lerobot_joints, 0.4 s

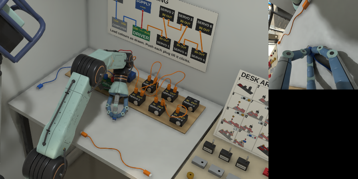R joints -9 32 77 -14 103 -14, 415 11 7, -65 -32 -69, 62 31 -73, 14, tips 0 -18 144, 14 -5 143, -12 -5 142. Torso joints 55. Base. Camera -564 -673 1152, 66 40 -64, 56 -83 5
{"j1.pos": -9.3, "j2.pos": 31.9, "j3.pos": 76.6, "j4.pos": -14.4, "j5.pos": 103.1, "j6.pos": -14.0, "grip.pos": 10, "thumb_x.pos": 0.0, "thumb_y.pos": -18.1, "thumb_z.pos": 144.2, "index_x.pos": 13.5, "index_y.pos": -4.8, "index_z.pos": 142.8, "middle_x.pos": -11.7, "middle_y.pos": -4.9, "middle_z.pos": 142.5, "t1.pos": 55.3, "forward.pos": 0.0, "left.pos": 0.0, "turn_left.pos": 0.0}

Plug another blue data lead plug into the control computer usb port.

{"j1.pos": -9.4, "j2.pos": 30.4, "j3.pos": 75.7, "j4.pos": -14.5, "j5.pos": 105.4, "j6.pos": -14.6, "grip.pos": 12, "thumb_x.pos": 0.0, "thumb_y.pos": -3.7, "thumb_z.pos": 135.8, "index_x.pos": -20.6, "index_y.pos": -8.9, "index_z.pos": 118.9, "middle_x.pos": 21.0, "middle_y.pos": -10.0, "middle_z.pos": 118.5, "t1.pos": 55.3, "forward.pos": -0.1, "left.pos": 0.1, "turn_left.pos": 0.0}
